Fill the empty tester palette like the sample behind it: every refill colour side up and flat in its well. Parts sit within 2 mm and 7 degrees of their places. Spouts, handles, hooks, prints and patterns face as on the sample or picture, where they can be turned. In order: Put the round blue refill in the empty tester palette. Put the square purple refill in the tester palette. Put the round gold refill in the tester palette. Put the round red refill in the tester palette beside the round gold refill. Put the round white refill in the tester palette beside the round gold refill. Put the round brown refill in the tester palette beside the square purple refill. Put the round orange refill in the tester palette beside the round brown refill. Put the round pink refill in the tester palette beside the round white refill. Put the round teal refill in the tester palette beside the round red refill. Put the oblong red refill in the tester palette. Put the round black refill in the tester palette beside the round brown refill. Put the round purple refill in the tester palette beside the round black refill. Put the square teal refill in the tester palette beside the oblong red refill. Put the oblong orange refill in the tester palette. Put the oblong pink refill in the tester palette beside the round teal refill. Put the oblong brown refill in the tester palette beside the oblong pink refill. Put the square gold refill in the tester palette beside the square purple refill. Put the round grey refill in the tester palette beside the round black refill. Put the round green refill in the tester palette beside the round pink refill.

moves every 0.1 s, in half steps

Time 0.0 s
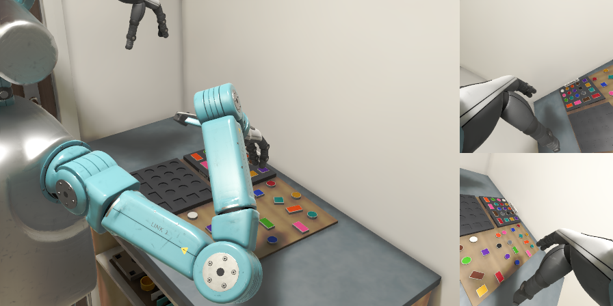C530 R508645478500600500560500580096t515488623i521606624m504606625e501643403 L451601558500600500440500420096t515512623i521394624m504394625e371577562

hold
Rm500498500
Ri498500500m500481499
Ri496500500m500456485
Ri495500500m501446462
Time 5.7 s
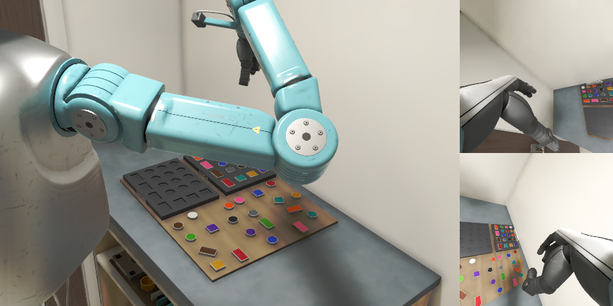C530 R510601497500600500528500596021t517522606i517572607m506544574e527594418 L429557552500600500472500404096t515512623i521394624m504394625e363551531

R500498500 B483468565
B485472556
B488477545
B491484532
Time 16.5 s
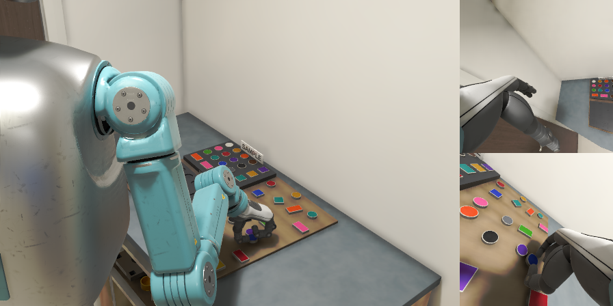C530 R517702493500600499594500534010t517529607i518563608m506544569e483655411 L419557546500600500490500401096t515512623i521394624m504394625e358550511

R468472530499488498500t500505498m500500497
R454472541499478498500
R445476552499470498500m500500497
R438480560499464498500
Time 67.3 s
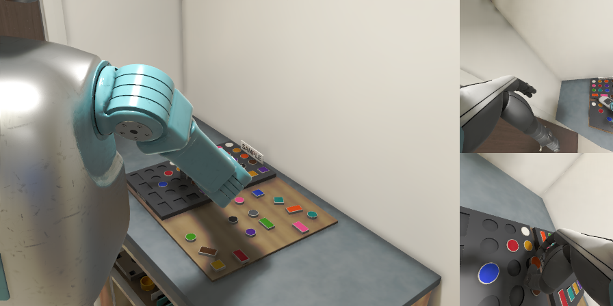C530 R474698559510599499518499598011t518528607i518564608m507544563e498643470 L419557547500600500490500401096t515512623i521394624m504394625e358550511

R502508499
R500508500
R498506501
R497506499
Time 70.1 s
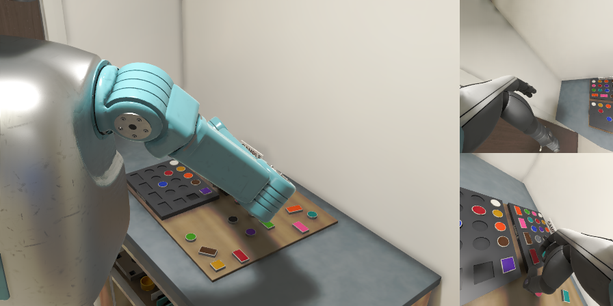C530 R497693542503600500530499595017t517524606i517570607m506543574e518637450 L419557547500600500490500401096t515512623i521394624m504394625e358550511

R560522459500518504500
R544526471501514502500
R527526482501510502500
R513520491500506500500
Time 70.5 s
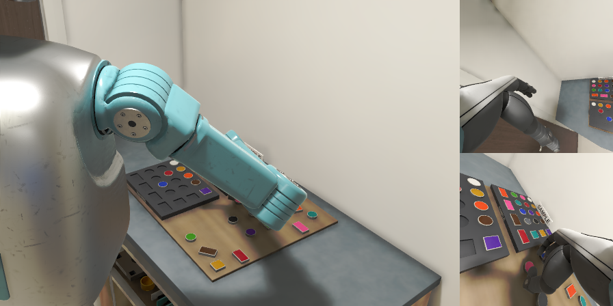C530 R509698535500600500541500591017t517524606i517570607m506543574e521635443 L419557547500600500490500401096t515512623i521394624m504394625e358550511

R505512497
hold
hold
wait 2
R498506501
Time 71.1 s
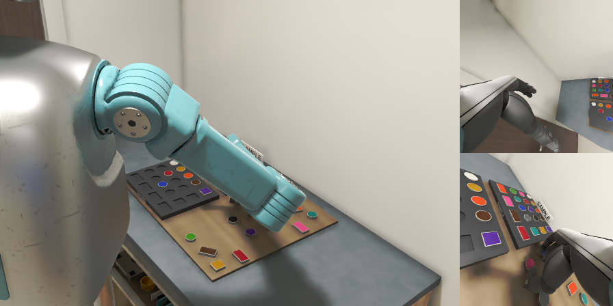C530 R510700534501600500543500590017t517524606i517570607m506543574e520636443 L419557547500600500490500401096t515512623i521394624m504394625e358550511

R498514501
R498518501
R500518500
R500514500
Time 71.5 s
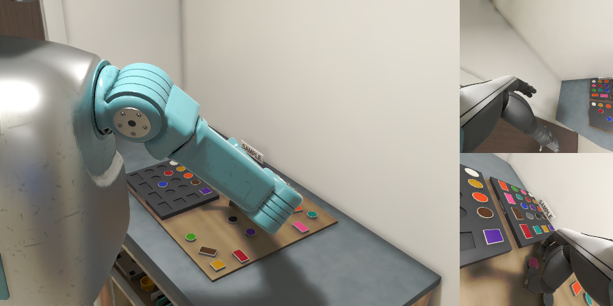C530 R510703534501600500543500590017t517524606i517570607m506543574e519637444 L419557547500600500490500401096t515512623i521394624m504394625e358550511

R500510500
hold
R500502500
hold
hold
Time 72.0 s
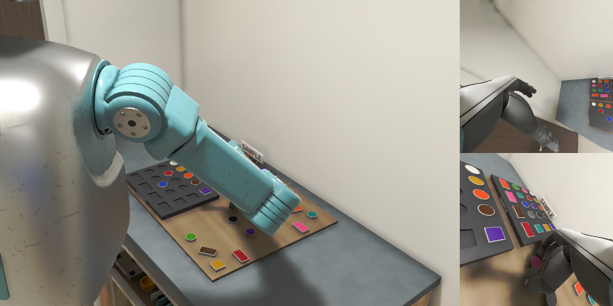C530 R510704534501600500543500590017t517524606i517570607m506543574e519638444 L419557547500600500490500401096t515512623i521394624m504394625e358550511

Rt501505500i501495500
hold
Ri501495500
Ri500495500
Rt500497500i500499500
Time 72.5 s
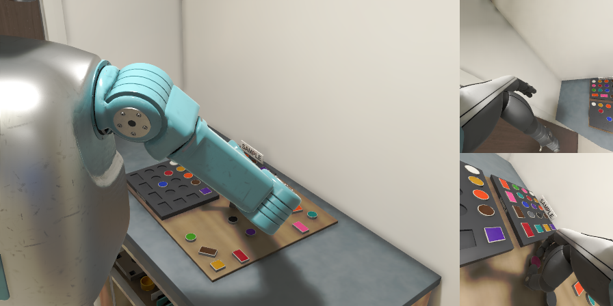C530 R510704534501600500543500590011t517528606i518565608m506543574e519638444 L419557547500600500490500401096t515512623i521394624m504394625e358550511

Rt500500499i500498499m500500499
Rt500502499i501497498m500500497
Rt500506499i501494498m500500497
Rm500500497
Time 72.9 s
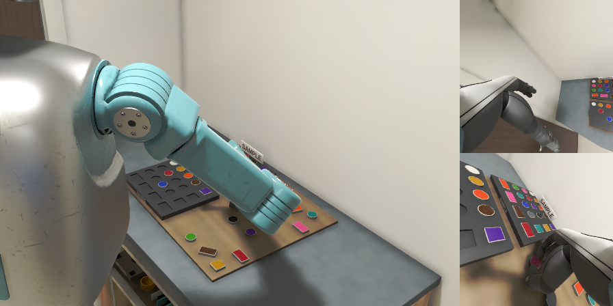C530 R510704534501600500543500590011t517528607i518564608m506543571e519638444 L419557547500600500490500401096t515512623i521394624m504394625e358550511

Rt500505498i501493498m500500497
R498496501m500500497
R496488502m500500497
R487476509m500500497
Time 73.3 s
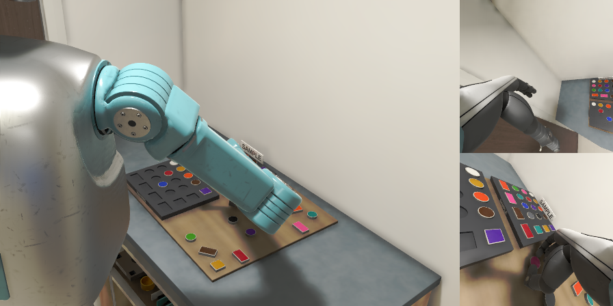C530 R509703534501600500543500590011t517528607i518564608m506543568e519638444 L419557547500600500490500401096t515512623i521394624m504394625e358550511

R471468519
R451466531500496500500t500505497m500500497
R432468543499490498500
R419474552499486498500
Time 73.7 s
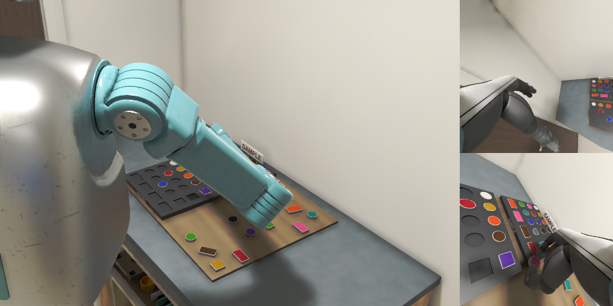C530 R500697540501600500540500592010t518528607i518564609m506543565e515639449 L419557547500600500490500401096t515512623i521394624m504394625e358550511

R411480558501482497500m500501498
R409488559500476496500e454508565
R409492559499472494500e454502568
R409496559499470494500e450500565
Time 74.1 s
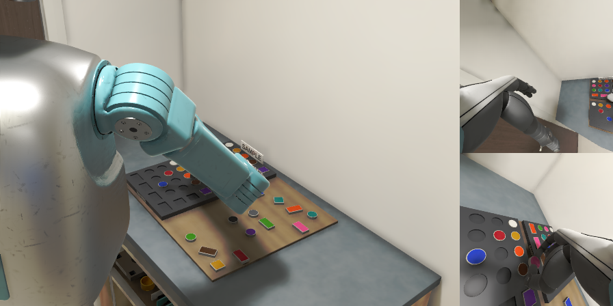C530 R481693552504600500525499597011t518528607i518564609m506544563e506641463 L419557547500600500490500401096t515512623i521394624m504394625e358550511

R406500558499468494500e445498564
R411504556500468496500
R420508551502472495500
R434512542502478495500
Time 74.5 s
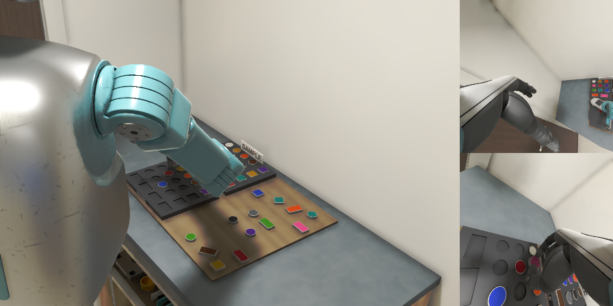C530 R463694564509600501503499600011t518528607i518564609m506544563e494640475 L419557547500600500490500401096t515512623i521394624m504394625e358550511

R445514534501482497500
R462516523499486498500
R479516513499492498500
R492514506502496499500
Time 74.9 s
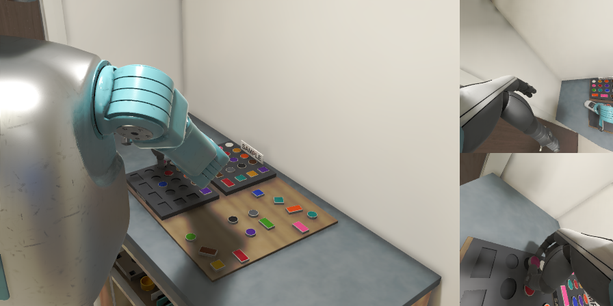C530 R455698569511599501493499600011t518528607i518564609m506544563e486639481 L419557547500600500490500401096t515512623i521394624m504394625e358550511

R496508502
hold
hold
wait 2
R502504499
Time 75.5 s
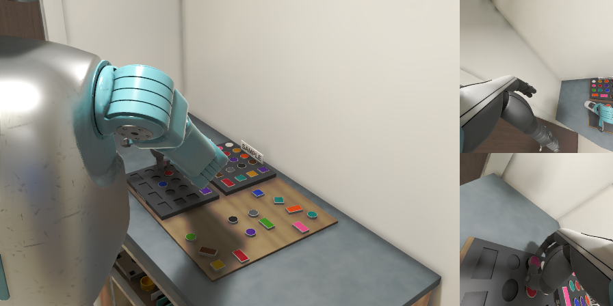C530 R454698570511599502492498600011t518528607i518564609m506544563e486639481 L419557547500600500490500401096t515512623i521394624m504394625e358550511

R501506497
R501508497
R500506500
R498504501
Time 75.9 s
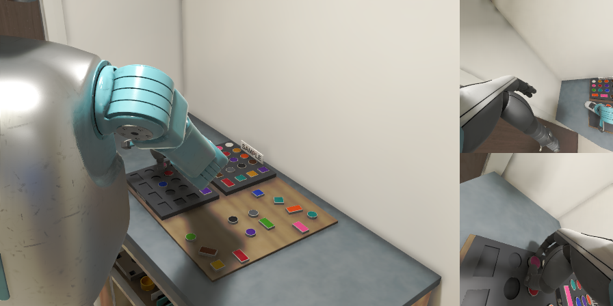C530 R455700569511599502492499600011t518528607i518564609m506544563e486640480 L419557547500600500490500401096t515512623i521394624m504394625e358550511

R496502500
R497504499
R500506500
R500506500
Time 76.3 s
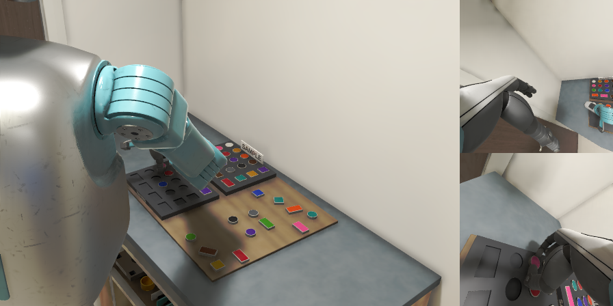C530 R454700569511599502492498600011t518528607i518564609m506544563e485640481 L419557547500600500490500401096t515512623i521394624m504394625e358550511

hold
hold
R500502500
hold
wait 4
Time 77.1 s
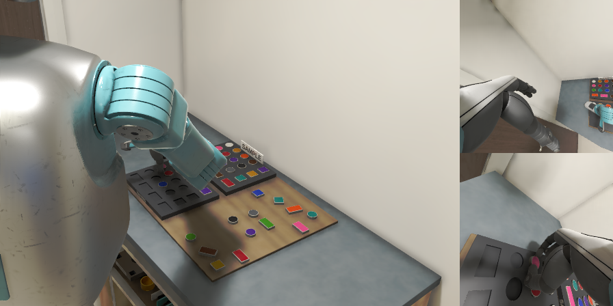C530 R454701569511599502492498600011t517528607i518564609m506544563e485640481 L419557546500600500490500401096t515512623i521394624m504394625e358550511

R502502499
hold
hold
hold
hold
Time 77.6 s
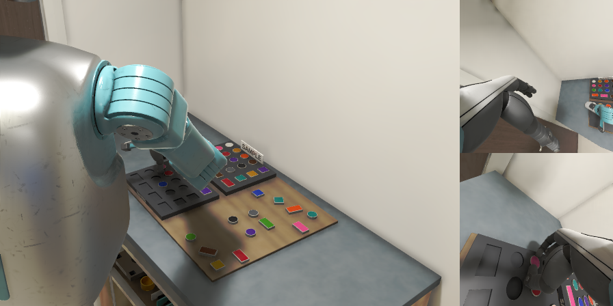C530 R454701569511599502492498600011t518528607i518564609m506544563e485640480 L419557547500600500490500401096t515512623i521394624m504394625e358550511

hold
R500500500499500503500t500502499i500496498
R500500500498500505500t499500500i500499500
R501500502499500507500t500499500i500501500
R503496501t500498500i500502500
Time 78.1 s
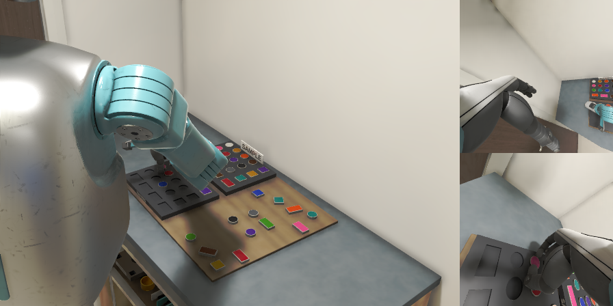C530 R454701569508600502492499600011t517528607i518564609m506544563e486640480 L419557547500600500490500401096t515512623i521394624m504394625e358550511

R505488497500500504500t500497500i500503500
R513482494t500496500i500505500m500499505
R532476484t500498500i500504499m500499506
R556474474i499502499m500501507
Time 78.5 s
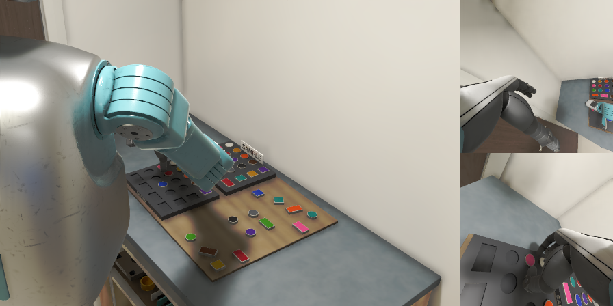C530 R458698568506600502492499600017t517524607i518569608m506543567e490640478 L419557547500600500490500401096t515512623i521394624m504394625e358550511

R579478461500502500500m500500506
R595482453500506500500m500500505e582488450
R605486450500510500500
R606490449498510501500m500500502
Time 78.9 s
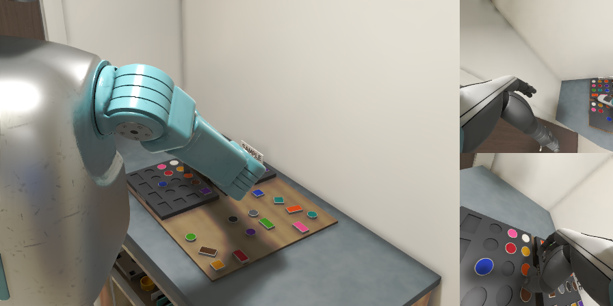C530 R476693559506600502496498600017t517524607i517570608m506544573e506638468 L419557547500600500490500401096t515512623i521394624m504394625e358550511

R606494449499512503500
R606494449499516503500
R606498449499520503500
R606500449499520503500
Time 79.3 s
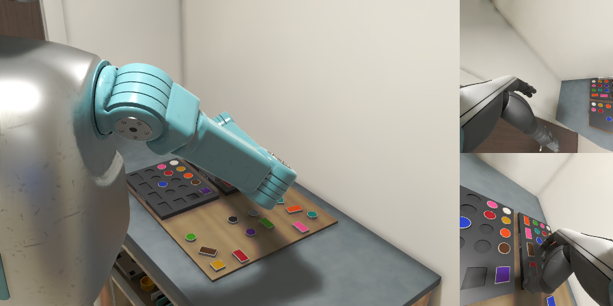C530 R496692549504600501505499600017t517524607i517570608m506543574e519633455 L419557547500600500490500401096t515512623i521394624m504394625e358550511

R606502449499522503500
R606502449499524503500
R606504449499526503500
R608506448501524502500
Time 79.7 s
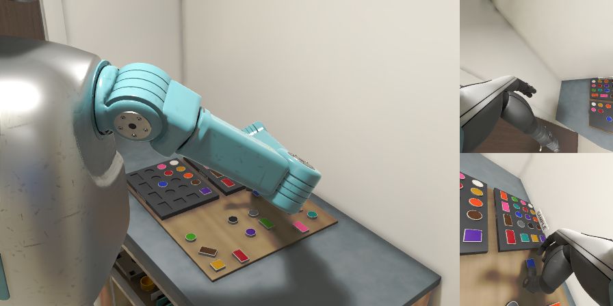C530 R518693539502600500521499598017t517524607i517570608m506543574e528627444 L419557547500600500490500401096t515512623i521394624m504394625e358550511

R606508449501520502500e532456462
R606510449498518501500
R599512453498516501500
R589516455501514502500
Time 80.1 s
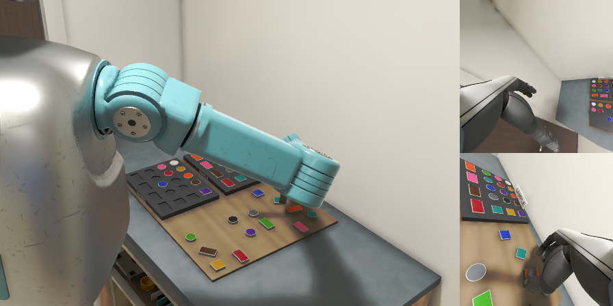C530 R542695527501600500537500593017t517524607i517570608m506543574e533618437 L419557547500600500490500401096t515512623i521394624m504394625e358550511

R575518462501510502500
R559518470500508500500
R538518481
R521516489500504500500
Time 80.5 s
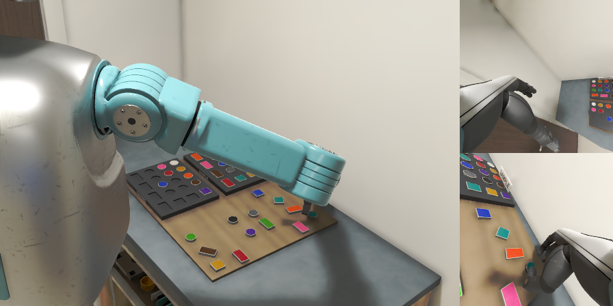C530 R555698521500600500542500591017t517524607i517570608m506543574e535616435 L419557547500600500490500401096t515512623i521394624m504394625e358550511

R509510496
hold
hold
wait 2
R498508501
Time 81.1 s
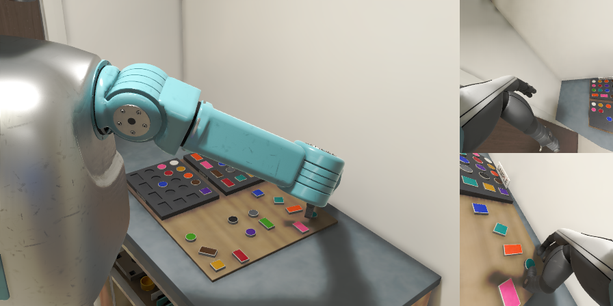C530 R556700520500600500543500590017t517524607i517570608m506543574e534617435 L419557547500600500490500401096t515512623i521394624m504394625e358550511

R499514503
R499518503
R500518500
R500516500
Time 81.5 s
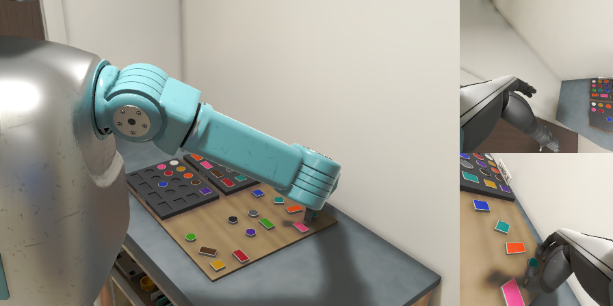C530 R556703520500600500543500590017t517524607i517570608m506543574e533619436 L419557547500600500490500401096t515512623i521394624m504394625e358550511

R500510500
hold
hold
hold
Rt500505500i501495500
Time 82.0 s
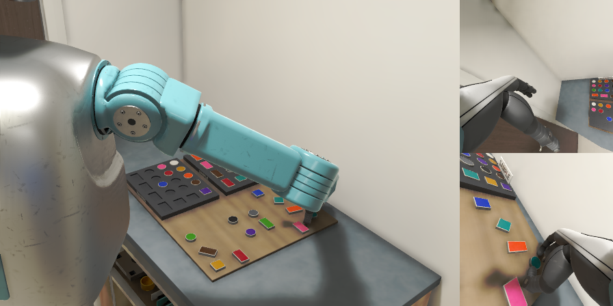C530 R556704520500600500543500590017t517524607i517569608m506543574e532620437 L419557547500600500490500401096t515512623i521394624m504394625e358550511

hold
Ri500495500
Ri500495500
Rt500498499i500499499
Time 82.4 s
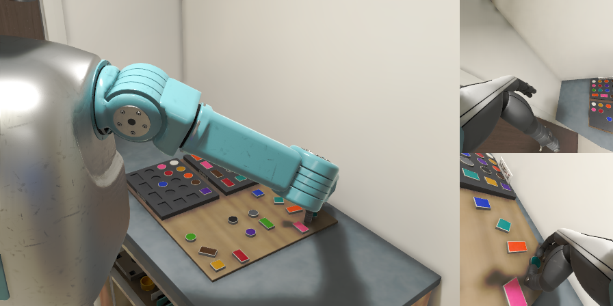C530 R556704520500600500543500590011t517528607i517564608m506543574e533620437 L419557547500600500490500401096t515512623i521394624m504394625e358550511

Rt500500498i501497498m500500499
Rt500503498i501496498m500500497
Rt500504498i501496498
R498496501t501505498i501494498m500500497
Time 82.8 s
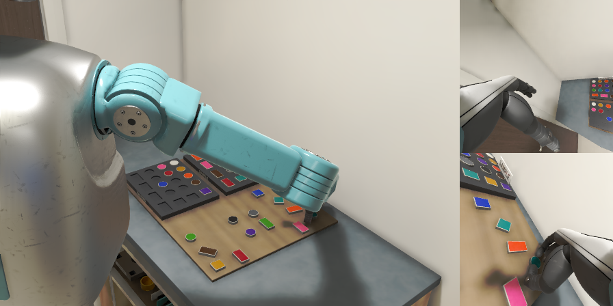C530 R556704520500600500543500590011t517528606i518564608m506543572e533620437 L419557547500600500490500401096t515512623i521394624m504394625e358550511

R493486504t500505498m500500497
R479476508m500500497
R458472514497498499500i501493497m500500497
R433472522
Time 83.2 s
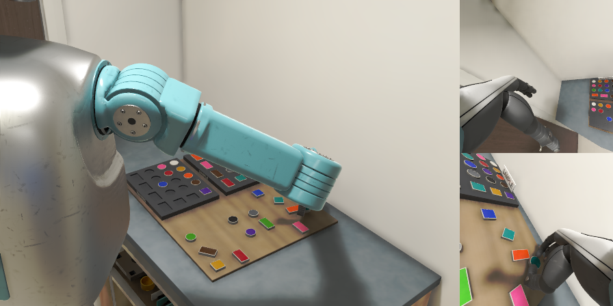C530 R550699522500600499542500591011t518528607i518564608m506544568e533619436 L419557547500600500490500401096t515512623i521394624m504394625e358550511

R410474530500496500500m500500497
R397478536502492499500
R393482536499490498500m500500497
R391486537499488498500
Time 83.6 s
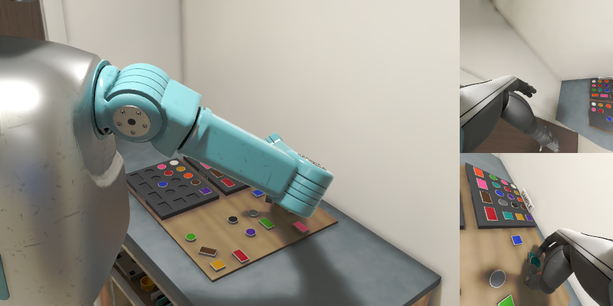C530 R529695530501600499537500593011t518528607i518564608m506544564e531624438 L419557547500600500490500401096t515512623i521394624m504394625e358550511

R389490538499486498500
R389492538501482497500m500501499
R389494538500480496500
R389496538500478496500e463532547
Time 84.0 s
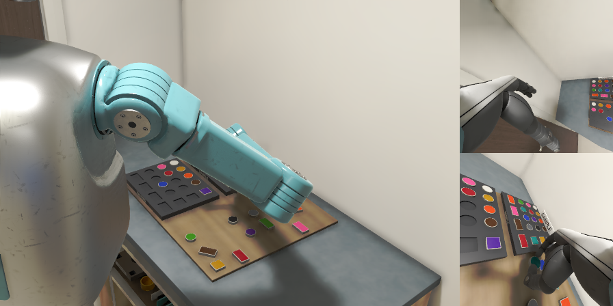C530 R506694537504600500525499597011t518528607i518564608m506544563e524632445 L419557547500600500490500401096t515512623i521394624m504394625e358550511

R389498538500476496500
R391500537500474496500
R389502538500476496500
R389502538500478496500
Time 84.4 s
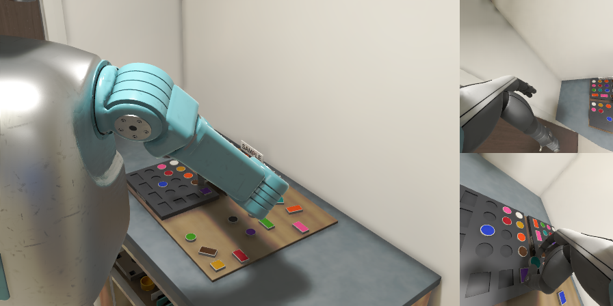C530 R483694545508600501508499600011t518528607i518564608m506545563e514638455 L419557547500600500490500401096t515512623i521394624m504394625e358550511

R391504537499480498500
R394508535499484498500
R401510534501486497500
R413512528501488497500
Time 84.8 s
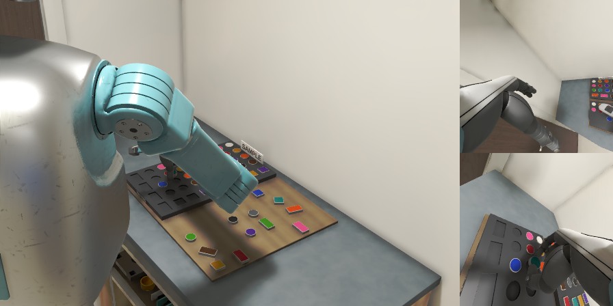C530 R461695552510600501496499600011t518528607i518564608m506545563e500643466 L419557547500600500490500401096t515512623i521394624m504394625e358550511

R430514522501490497500e454504534
R452514515499494498500
R470514511500496500500
R485510505
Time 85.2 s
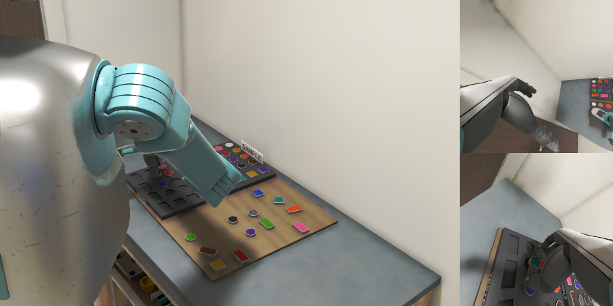C530 R452698555511599502492499600011t518528607i518564608m506545563e492644471 L419557547500600500490500401096t515512623i521394624m504394625e358550511

R494506501
hold
hold
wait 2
R503504501
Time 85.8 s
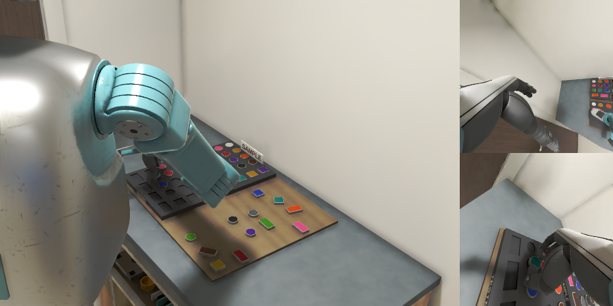C530 R452699555510599502492499600011t518528607i518564608m506545563e492644471 L419557547500600500490500401096t515512623i521394624m504394625e358550511

R504508500
R503510501
R500506500
R497504499
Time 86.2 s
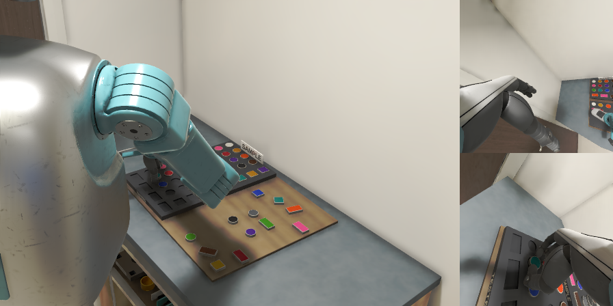C530 R452700555510599502492499600011t518528607i518564608m506545563e492644471 L419557547500600500490500401096t515512623i521394624m504394625e358550511

R497504499
R497504499
R500504500
R500504500
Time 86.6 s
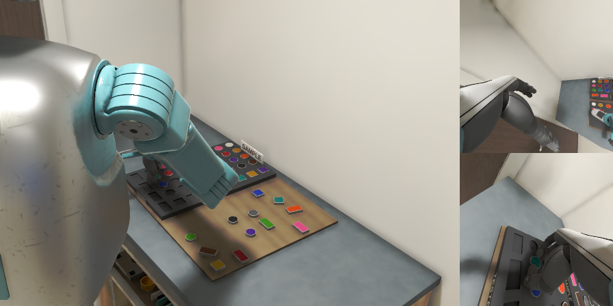C530 R452701555510599502492499600011t518528607i518564608m506545563e491645471 L419557547500600500490500401096t515512623i521394624m504394625e358550511

R500504500
hold
hold
hold
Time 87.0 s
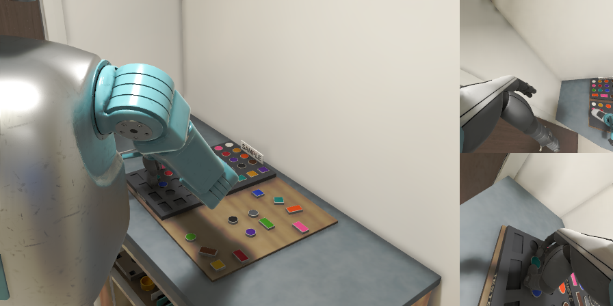C530 R452701555510599502492499600011t518528607i518564608m506545563e491645471 L419557547500600500490500401096t515512623i521394624m504394625e358550511

R500500500499500503500t500502499i500497499
R502500499498500505500t501500500i500499500
R502500499499500507500t500499500i500501500
R502498499t500498500i500502500
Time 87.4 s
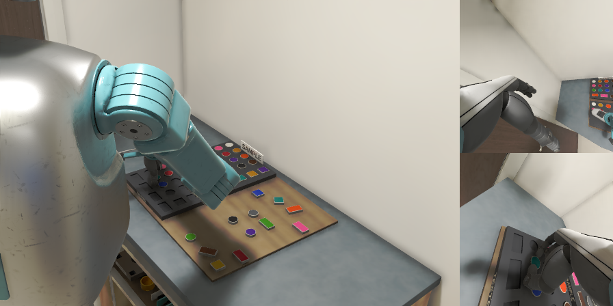C530 R452701555507600501492499600012t518528607i518565608m506545563e492645471 L419557547500600500490500401096t515512623i521394624m504394625e358550511

R503490496t499497500i500503500
R506480490501500502500i500503500m500499503
R519474475t500499500m500500506
R535474458500504500500i499501500m500500506
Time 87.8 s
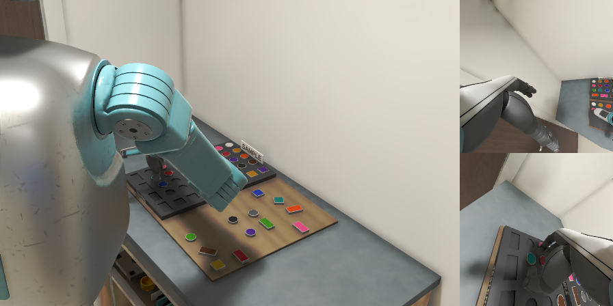C530 R454697552506600502492499600016t517525607i518568608m506544567e495644468 L419557547500600500490500401096t515512623i521394624m504394625e358550511

R549476437500512500500m500500506
R560480423498518501500m500499505
R567486415499526503500
R570490411499532503500m500500502
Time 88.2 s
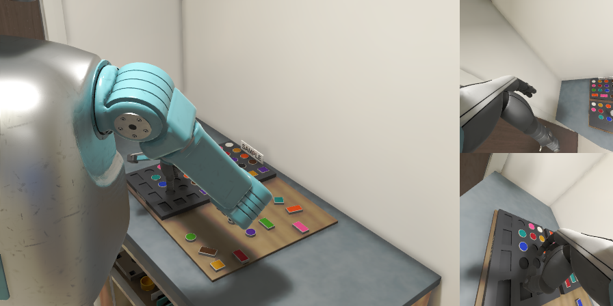C530 R467693536505600501507499600015t518525607i517568608m506543573e507644455 L419557547500600500490500401096t515512623i521394624m504394625e358550511

R569494410501536502500e550488421
R570496411500538500500
R570500411498540501500
R570502411499540503500
